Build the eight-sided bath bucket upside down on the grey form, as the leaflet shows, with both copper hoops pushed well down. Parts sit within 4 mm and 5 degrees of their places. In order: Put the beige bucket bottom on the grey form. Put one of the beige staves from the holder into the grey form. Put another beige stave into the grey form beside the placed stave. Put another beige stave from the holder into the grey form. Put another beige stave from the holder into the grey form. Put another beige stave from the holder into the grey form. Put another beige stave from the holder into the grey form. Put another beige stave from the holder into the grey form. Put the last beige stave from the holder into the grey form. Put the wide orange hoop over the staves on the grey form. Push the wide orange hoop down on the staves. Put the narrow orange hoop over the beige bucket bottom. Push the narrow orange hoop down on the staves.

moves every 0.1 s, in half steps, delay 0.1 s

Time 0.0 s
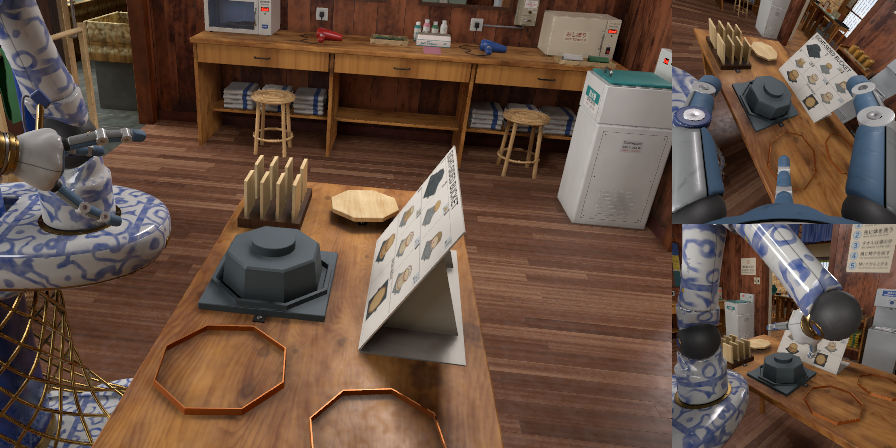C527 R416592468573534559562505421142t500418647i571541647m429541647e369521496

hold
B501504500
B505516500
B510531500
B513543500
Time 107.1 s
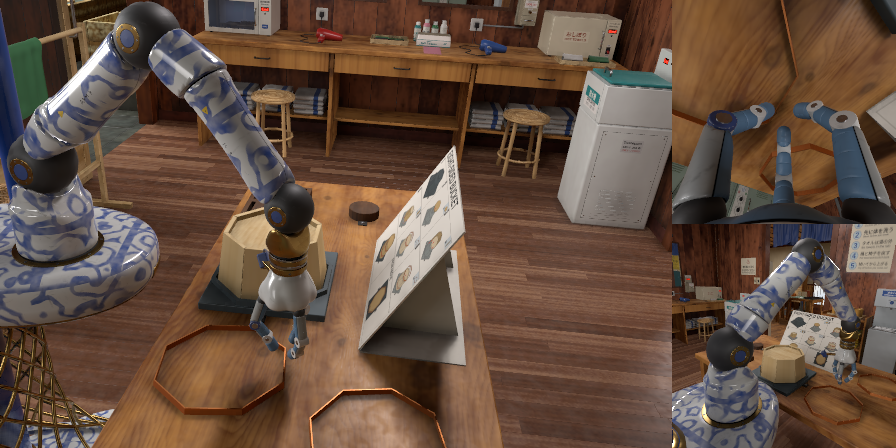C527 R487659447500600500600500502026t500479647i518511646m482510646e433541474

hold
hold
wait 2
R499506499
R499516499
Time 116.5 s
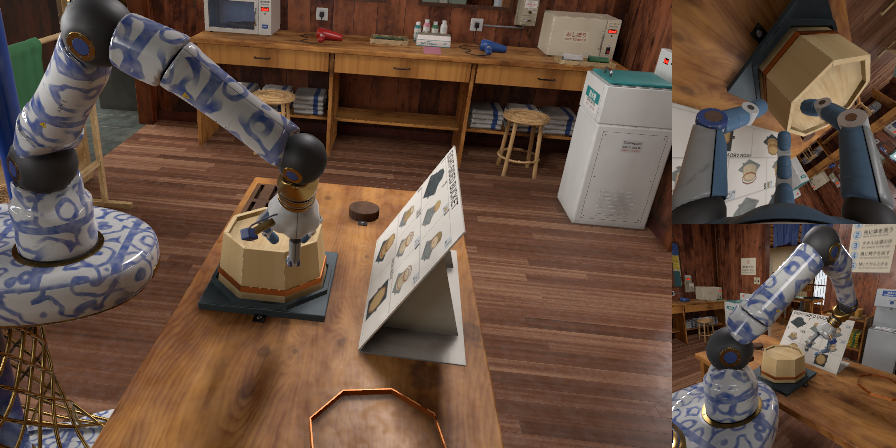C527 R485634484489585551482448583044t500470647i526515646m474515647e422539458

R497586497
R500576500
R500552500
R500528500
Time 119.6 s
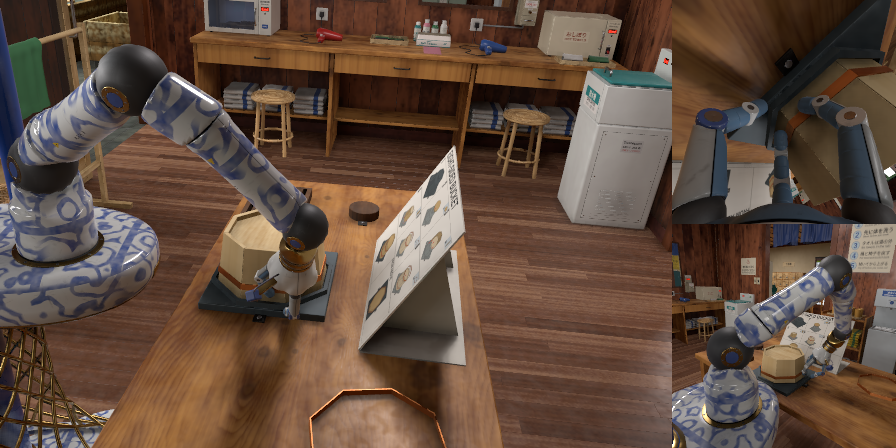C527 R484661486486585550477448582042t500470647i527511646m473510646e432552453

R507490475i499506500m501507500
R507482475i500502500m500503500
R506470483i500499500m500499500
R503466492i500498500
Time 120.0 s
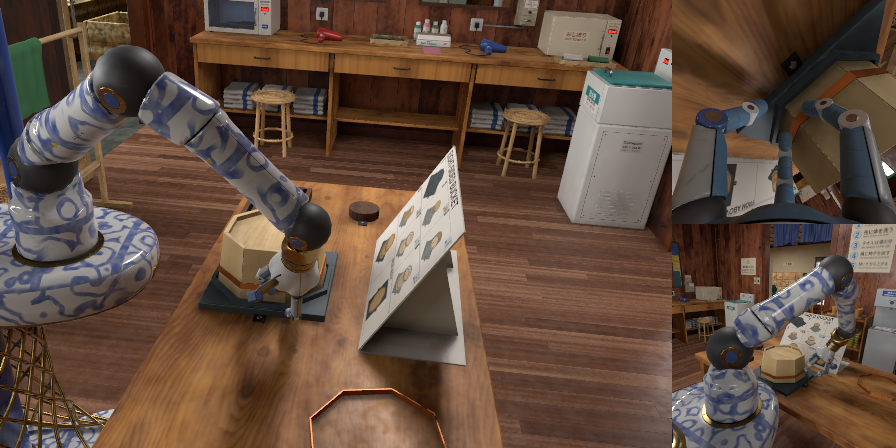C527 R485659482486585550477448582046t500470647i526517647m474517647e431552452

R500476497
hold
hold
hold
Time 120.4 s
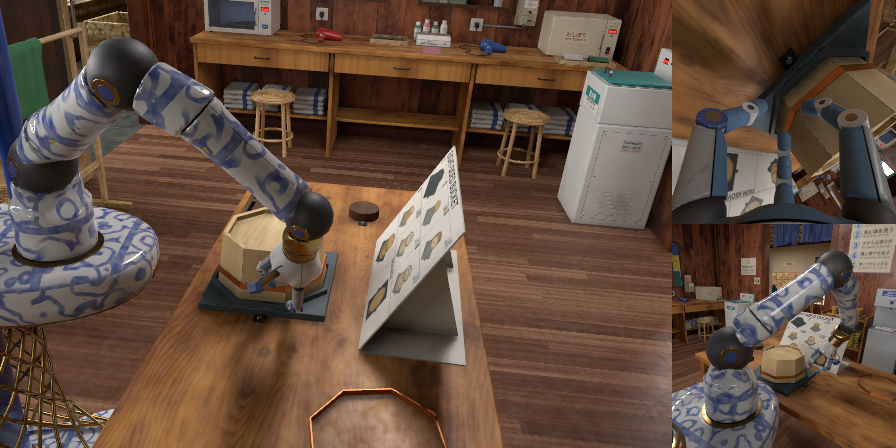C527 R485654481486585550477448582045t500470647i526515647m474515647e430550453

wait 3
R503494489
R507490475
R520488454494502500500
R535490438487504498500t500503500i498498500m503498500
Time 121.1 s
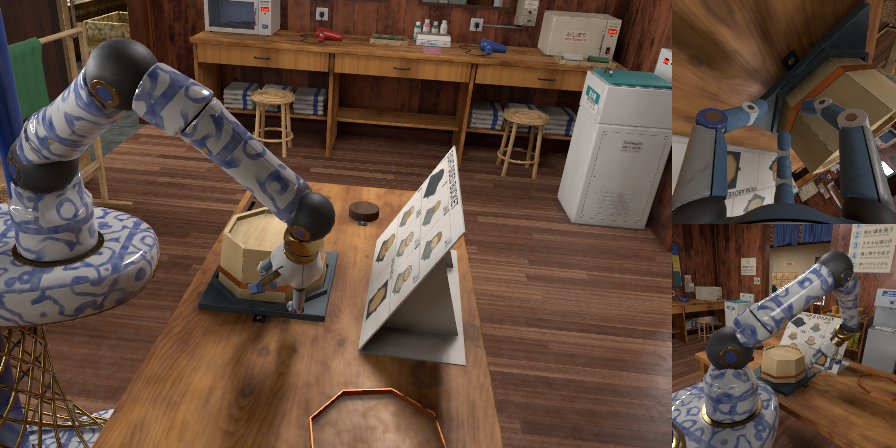C527 R486653478486585550477448582044t500470647i526515647m474515647e430550452

R553496425479508495500t500505500i496497500m505497500
R565506419472512493500t500505500i496497500
R570510420468512491500t500505500i495497500m505497500
R573510417465512491500t500505500i495497500m504498500
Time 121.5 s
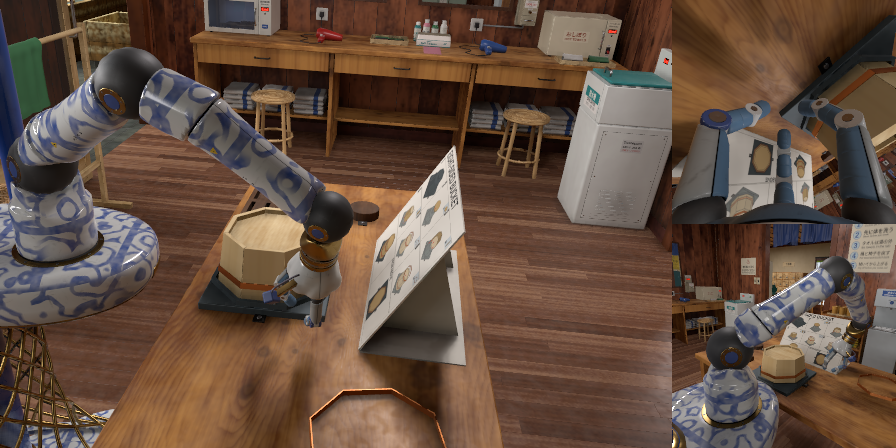C527 R496653463490592539480460589036t500474647i523513647m478513647e433554452

R573512417464512493500t500508497i489494495m511494495
R573514420464512493500t500502500i498499500m502499500
R568516427466512493500
R558516436471510494500
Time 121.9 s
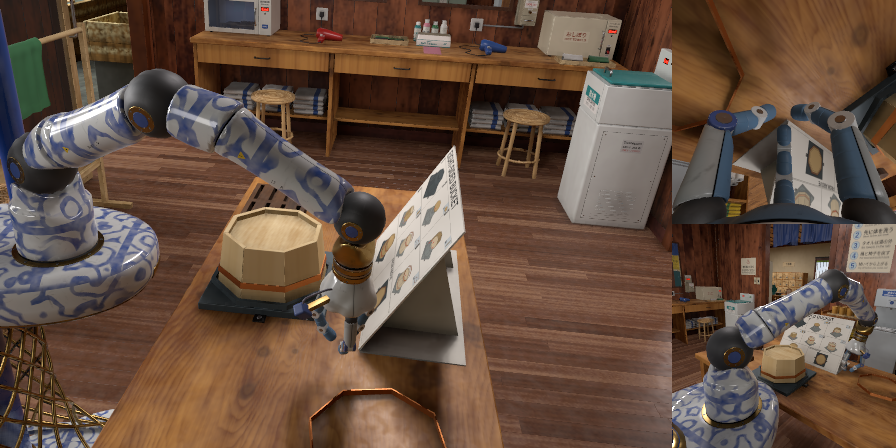C527 R512655444497599516487484598019t500481645i515508644m485509645e441562456

R540516458480508496500
R522514480489504497500
R508508490m499500500
hold
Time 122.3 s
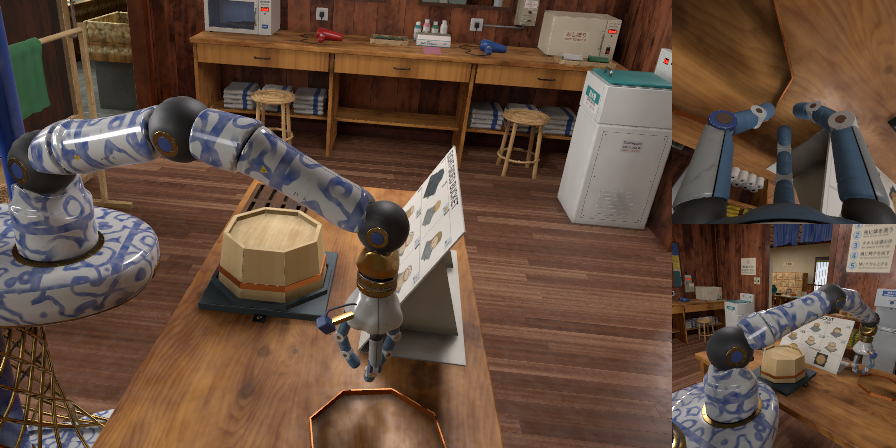C527 R520659434499600502492498600025t500479647i518510647m483510647e447571458

hold
hold
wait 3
R500506500499500501500
R501516501
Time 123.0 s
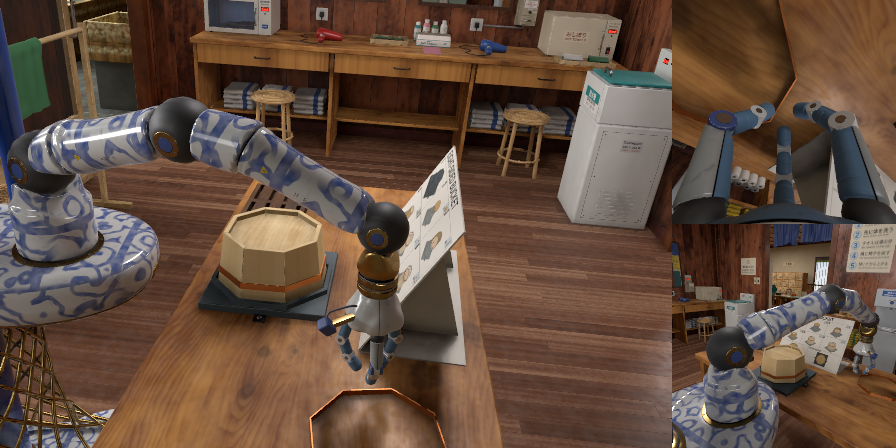C527 R521659434500600501492499600026t500479647i518510647m482510647e447571458

R501532501
R501540499t500503500i497499500m503499500
R501538499t500505500i495498500m505497500
R501530501t500505500i495497500
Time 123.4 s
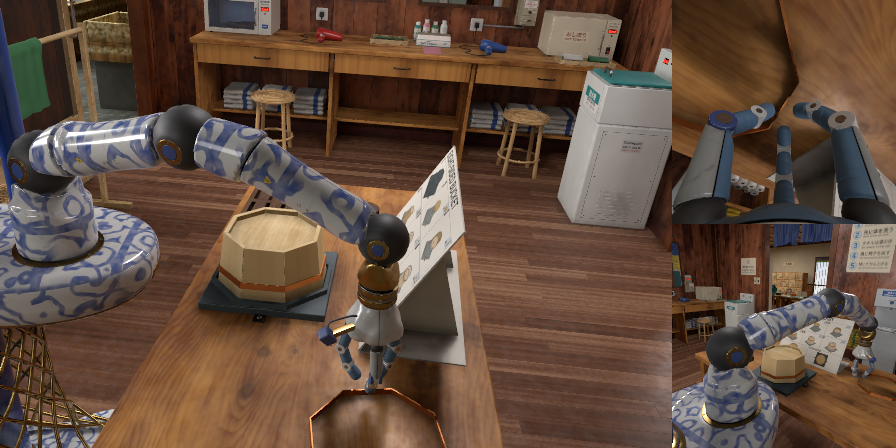C527 R521665434499600500492500600025t500480647i518510647m482510647e448575458

R500518500t500505500i495497500m505497500
R500510500t500505500i495497500m505497500
Rt500505500i495497500m505497500
Rt500505500i495497500m505497500
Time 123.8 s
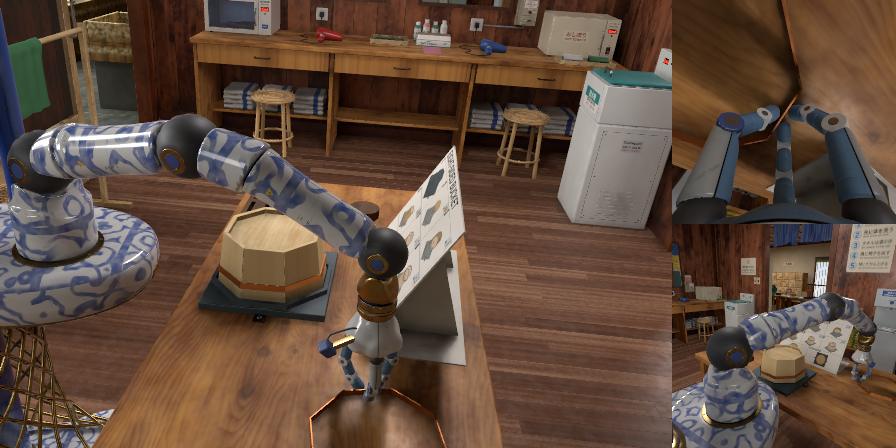C527 R521670434499600500492500600011t500486647i512507647m488507647e449577458

Rt500505500i495497500m505497500
Rt500500499i495497499m505497499
Rt500507496i491495495m509495495
Rt500520488i477486482m523486482
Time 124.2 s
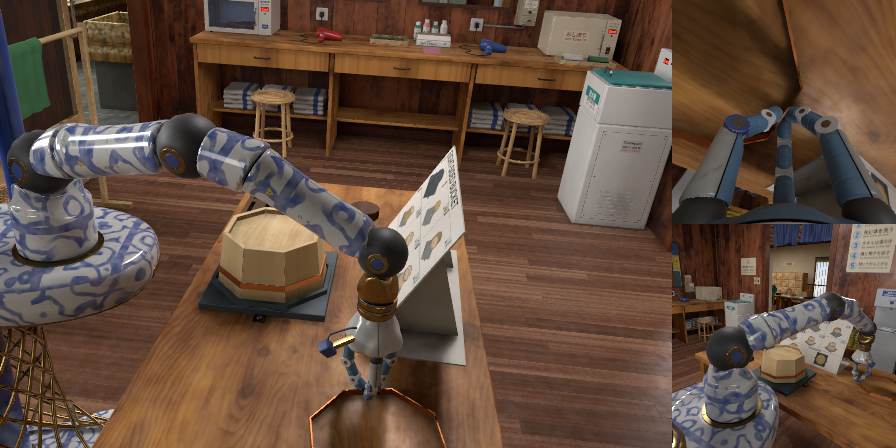C527 R521669434500600500492500600003t500489648i507505648m492505648e449577458

R499500499t500531479i466480466m534480466
R500492500t500532476i464479461m536479461
R498484504
R486468521499502499500t500531476
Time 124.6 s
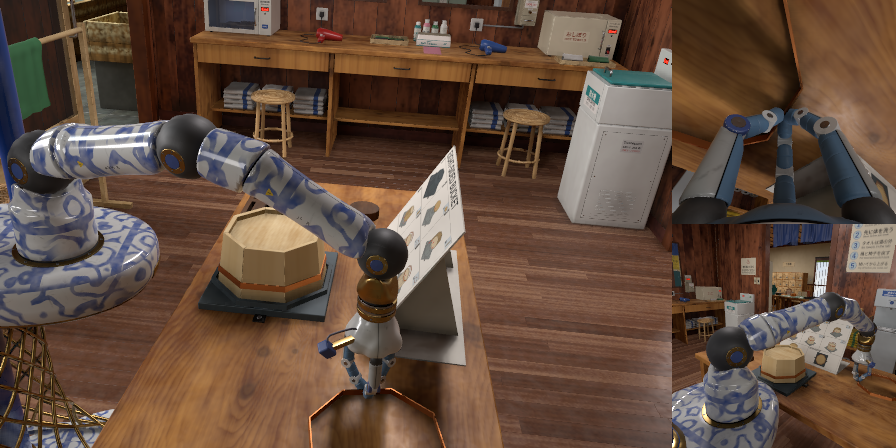C527 R521669434499600500492500600000t500492646i505504646m495504646e449577458

R474456540
R458444563499504501500
R447442581499506501500
R439440591500506500500
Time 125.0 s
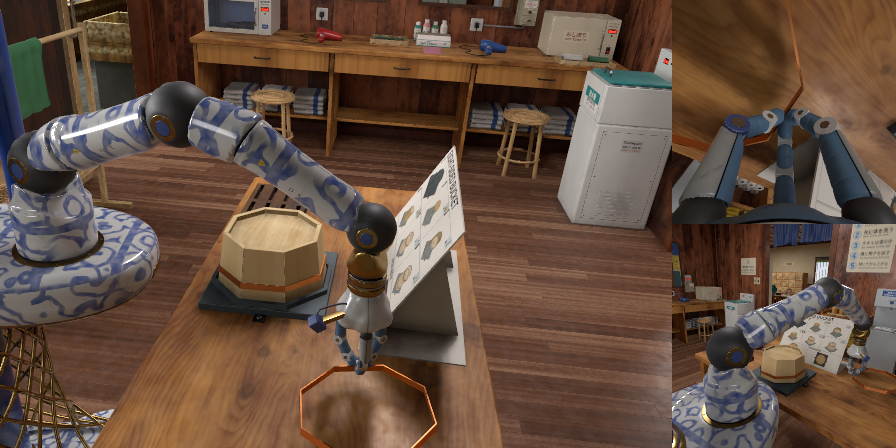C527 R516661442500600500494500600000t500492646i505504646m495504646e445563462

R441442592501504501500
R446442595500504503500
R453442600500506503500
R459442603501506501500
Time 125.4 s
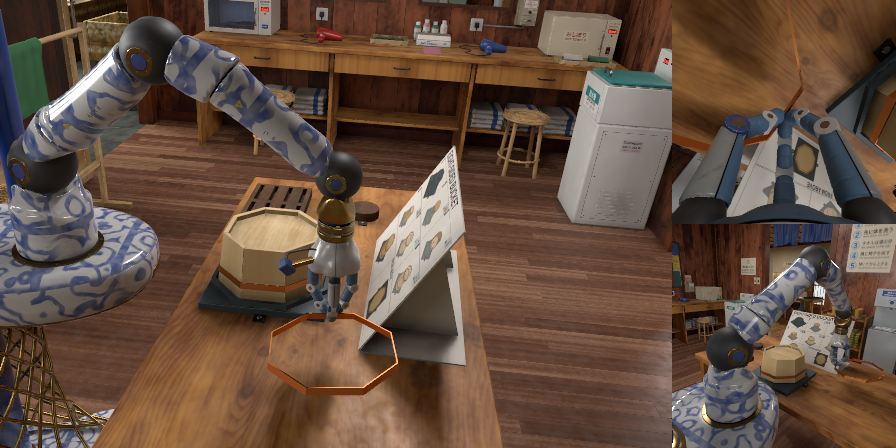C527 R504649461500600499497501600000t500492646i505504646m495504646e434544472

R464444603501506501500
R467448606
R468454610499504501500
R465468613499506501500
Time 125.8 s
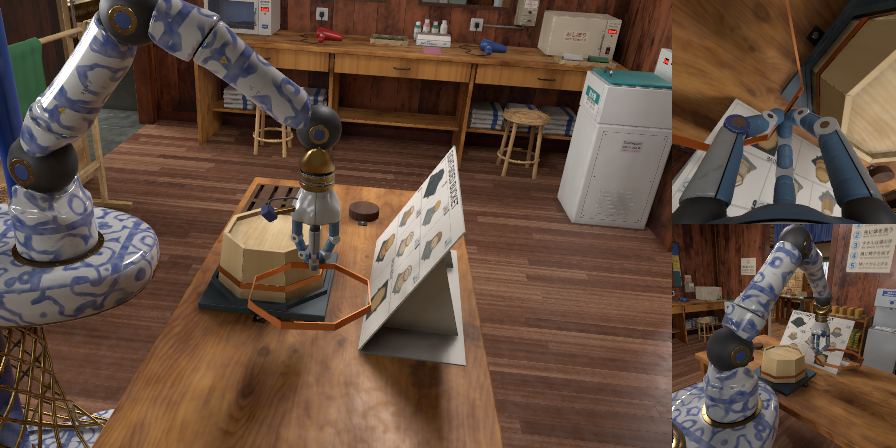C527 R496637483500600500501500600000t500492646i505504646m495504646e425533482

R464480614501506501500
R464490617501506501500
R464494617501506501500
R464494617500506500500
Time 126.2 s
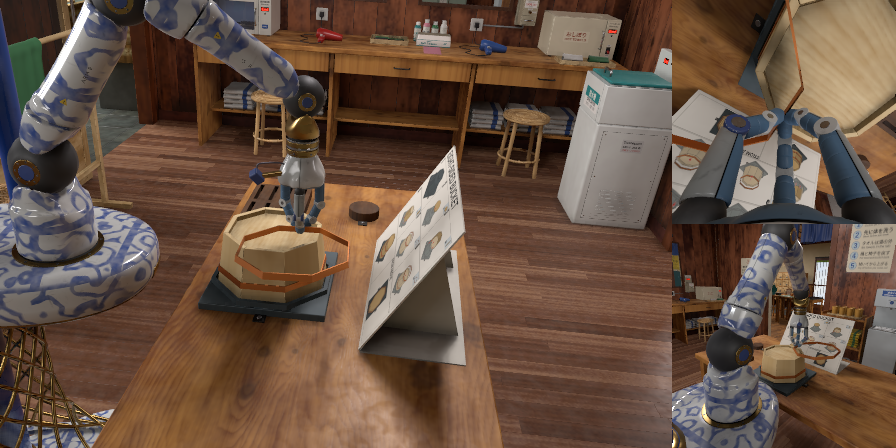C527 R489633507500600500506500600000t500492646i505504646m495504646e420528492

R462494616500506500500
R467496606500506500500
R472500591
R482504560501502501500
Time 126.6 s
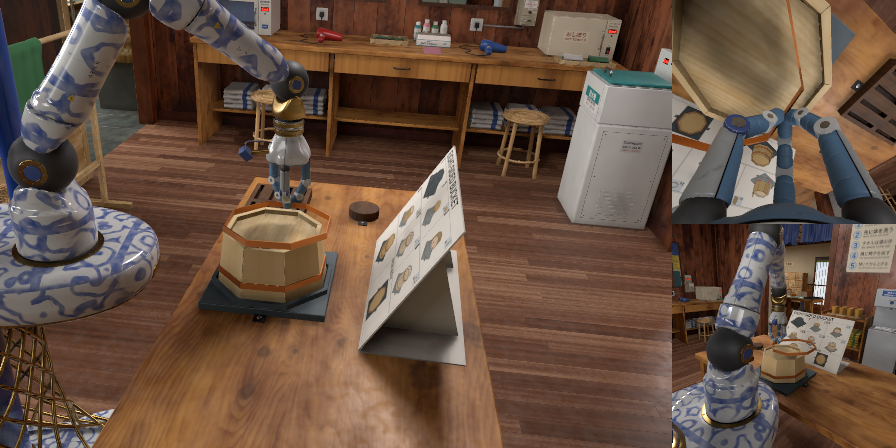C527 R481632532500600499510500599000t500492646i505504646m495504646e418527501

R490506531501502501500
R495504510
hold
hold
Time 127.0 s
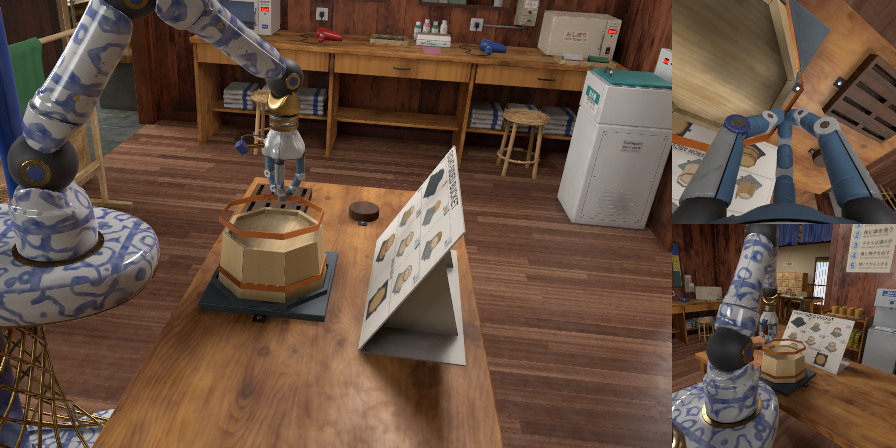C527 R478633540500600500512500599000t500492646i505504646m495504646e418528504

hold
R501498499497500500500
hold
R500500500
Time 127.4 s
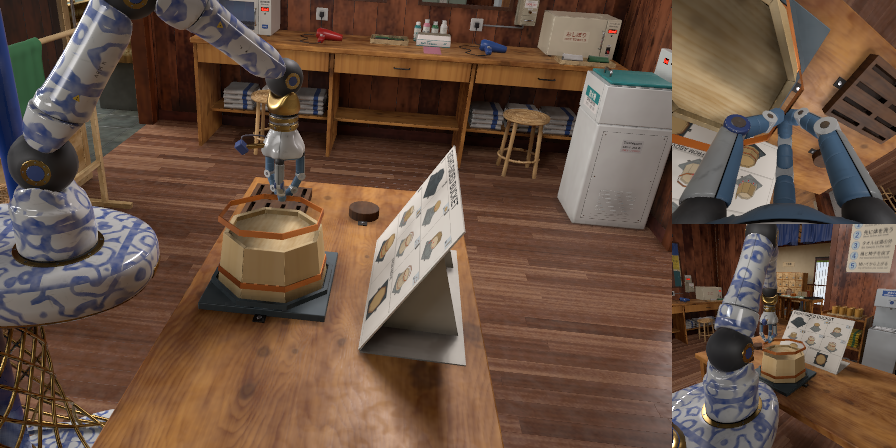C527 R478633540500600500512500599000t500492646i505504646m495504646e418528504

hold
hold
hold
R500502500503500500500
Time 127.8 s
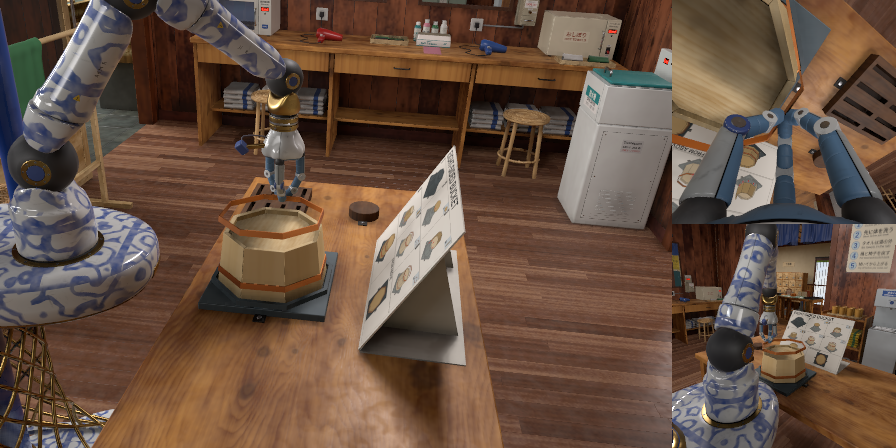C527 R478633540500600499512501599000t500492646i505504646m495504646e418528504

R501506499506498500500
R501512499511498501500
R500516497514498501500
R500514497513498499500
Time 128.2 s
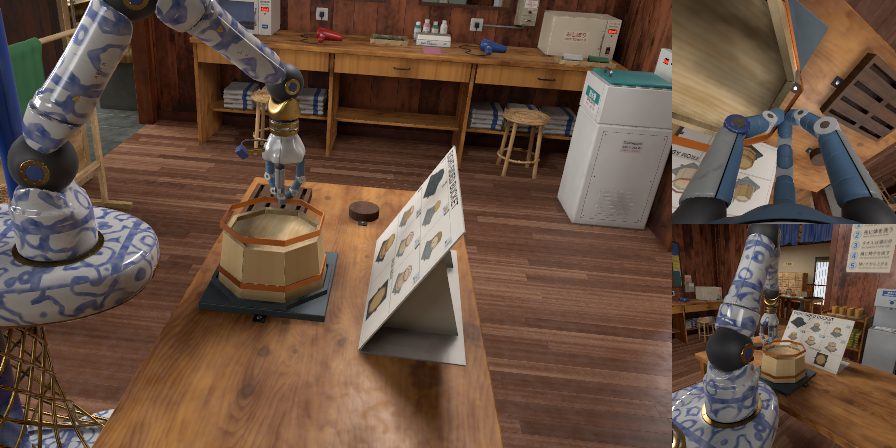C527 R479635541500600506511494599000t500492646i505504646m495504646e419528503

R500508497510500499500
hold
hold
R500500500
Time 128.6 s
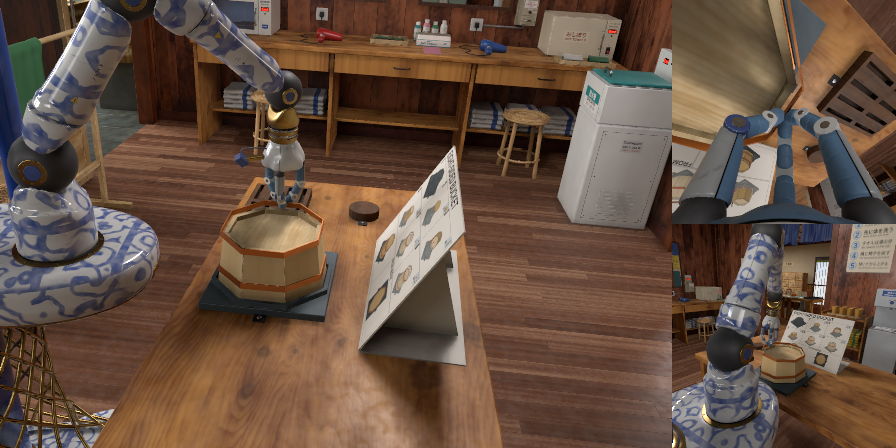C527 R479637540500599512511488599000t500492646i505504646m495504646e419528500

hold
Rt500530477i465478462m534479463
Rt500523484i473483474m527483475
Rt500507495i491494492m509494492
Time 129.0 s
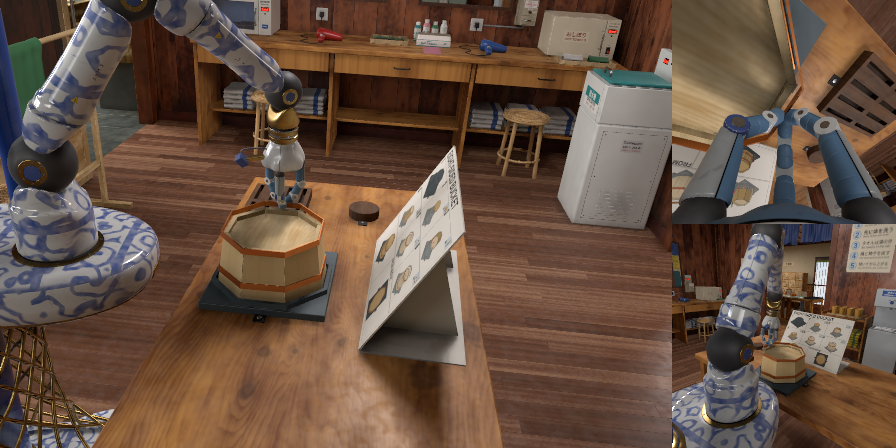C527 R479637540500599512511488599000t500492646i505504646m495504646e419528500

Rt500494500i506502500m494502500
Rt500493501i508503501m492503501
Rt500494501
R500498500t500496500i505503501m495503501
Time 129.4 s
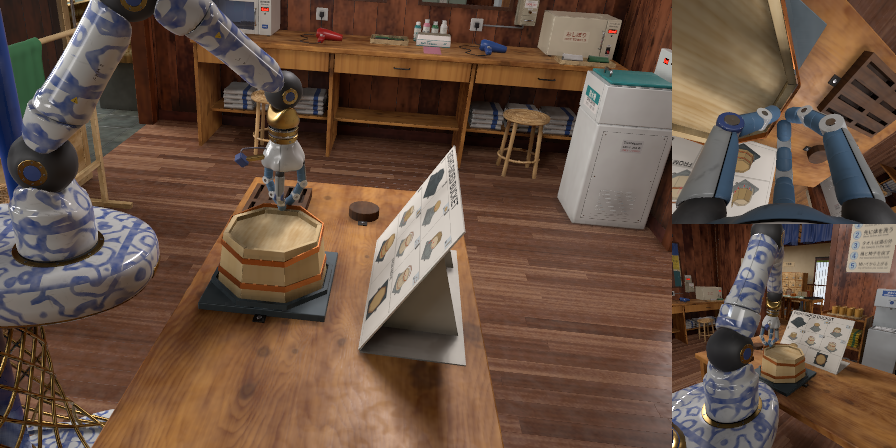C527 R479637540500599512511489599009t500486646i510506646m490506646e419528500

R502492493503498500500t500493500i507504500m493504500
R502484482506496500500t500489500i511506500m489506500
R505480449510490502500t500488500i512507500m488507500
R508482417517484501500
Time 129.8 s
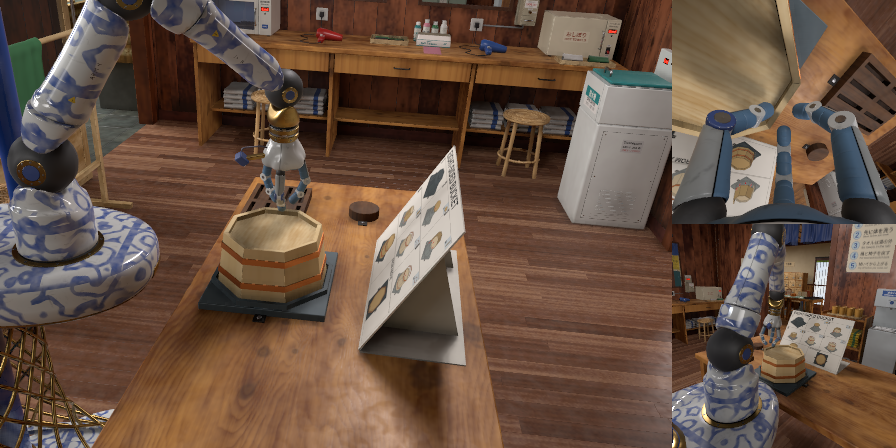C527 R479635538500599514508486599030t500476647i519511646m481511646e418528499

R512488389524480502500
R514492376527478503500
R516494372528476504500e510516425
R514496370528476504500
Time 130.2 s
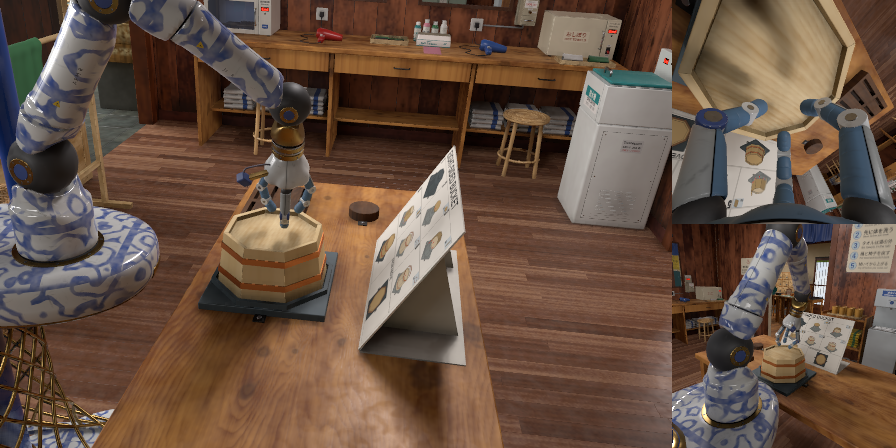C527 R482632514495595531495469595044t500470646i526515646m474515646e417527485

R514498373527476503500
R512502380525476501500
R510520410520482501500
R507538445514488501500
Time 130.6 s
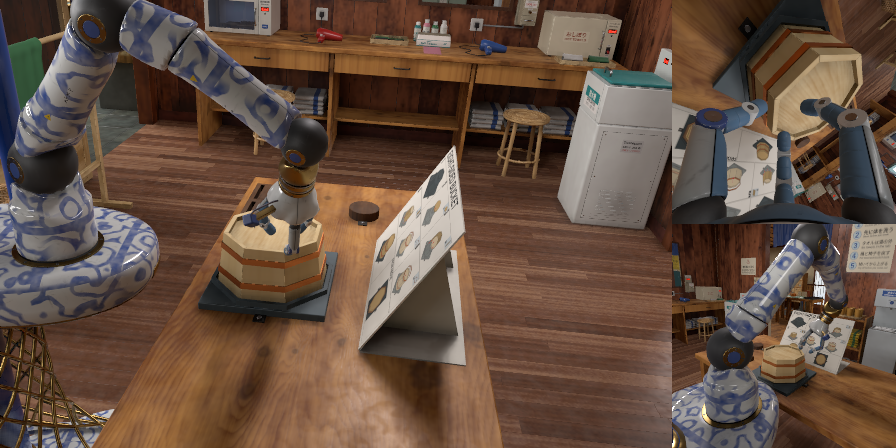C527 R484632489487587547480451585044t500470646i526515646m474515646e421534468

R501540477
R499534496
R498518504500500500500
R500506503
